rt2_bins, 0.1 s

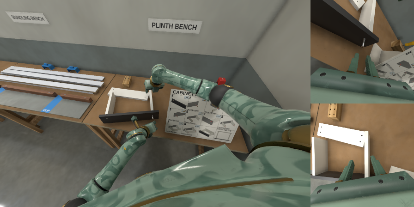R 593 -169 181, 42 11 -90, -3 -99 -13, 50. L 409 -114 78, 56 -54 -63, -22 -83 51, 22. Base. Head -20 51. Camera 103 -26 674, 59 -21 -78, -33 -94 0

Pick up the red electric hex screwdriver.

0 128 127 143 133 120 139 140 128 128 128 128 128 129 205 128 128 128 128 128
